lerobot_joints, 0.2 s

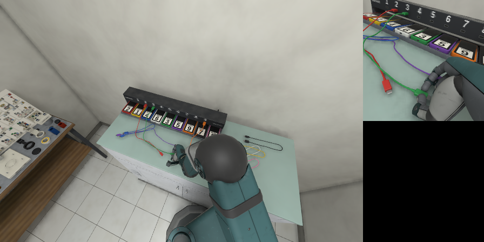R joints -84 49 123 -38 44, 79 525 3, -39 32 -87, 63 77 0, 2, tips 18 35 106, 19 59 107, 7 45 62. Torso joints 863. Base. Head 60 55. Camera -24 236 784, 29 50 -82, 87 -50 0
{"j1.pos": -84.1, "j2.pos": 48.7, "j3.pos": 123.5, "j4.pos": -38.4, "j5.pos": 43.7, "grip.pos": 2, "thumb_x.pos": 17.9, "thumb_y.pos": 35.3, "thumb_z.pos": 105.9, "index_x.pos": 19.0, "index_y.pos": 58.7, "index_z.pos": 107.0, "middle_x.pos": 6.6, "middle_y.pos": 45.2, "middle_z.pos": 62.0, "t1.pos": 863.0, "forward.pos": 0.0, "left.pos": 0.0, "turn_left.pos": 0.0, "pan.pos": 60.1, "tilt.pos": 55.0}

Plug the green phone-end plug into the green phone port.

{"j1.pos": -84.1, "j2.pos": 50.3, "j3.pos": 122.6, "j4.pos": -39.2, "j5.pos": 43.7, "grip.pos": 0, "thumb_x.pos": 18.9, "thumb_y.pos": 40.3, "thumb_z.pos": 103.9, "index_x.pos": 19.0, "index_y.pos": 54.7, "index_z.pos": 105.0, "middle_x.pos": 6.6, "middle_y.pos": 45.1, "middle_z.pos": 61.5, "t1.pos": 863.1, "forward.pos": 0.0, "left.pos": 0.0, "turn_left.pos": 0.0, "pan.pos": 60.1, "tilt.pos": 55.0}
